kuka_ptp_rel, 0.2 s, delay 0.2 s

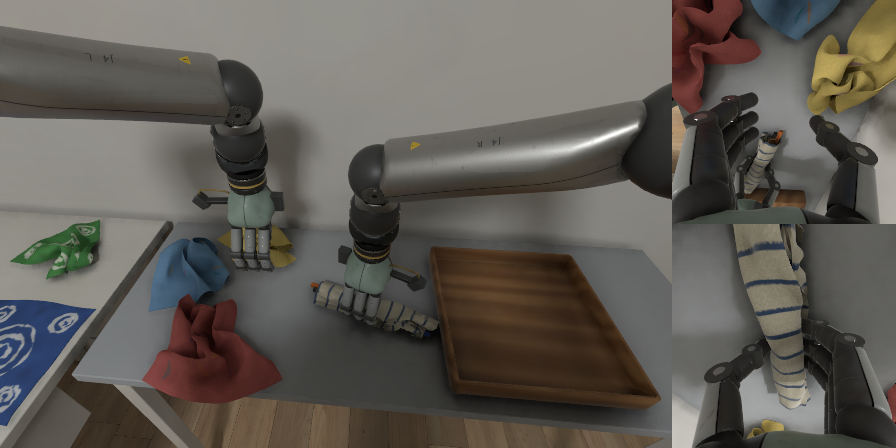R joints 109 9 -117 94 -66 17 15, 520 -18 20, 0 -1 -100, -94 35 0, 25, tips 0 -24 145, 23 20 147, 0 19 147, -23 18 147. L joints 123 27 -126 96 -68 27 -24, 566 188 107, 0 1 -100, 100 2 0, 60, tips 0 40 145, 23 -37 147, 0 -38 146, -23 -38 147. Torso joints 617. Base. Camera 140 8 552, 75 7 -66, 9 -100 0

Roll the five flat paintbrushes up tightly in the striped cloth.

R: GRIP(8.2)
R: SET_thumb({thumb_x 0.0, thumb_y -3.0, thumb_z -0.5})
R: SET_index({index_x 0.0, index_y -2.8, index_z -0.6})
R: SET_middle({middle_x 0.0, middle_y -2.1, middle_z -0.8})
R: SET_ring({ring_x 0.0, ring_y -2.1, ring_z -0.8})
L: GRIP(60.1)
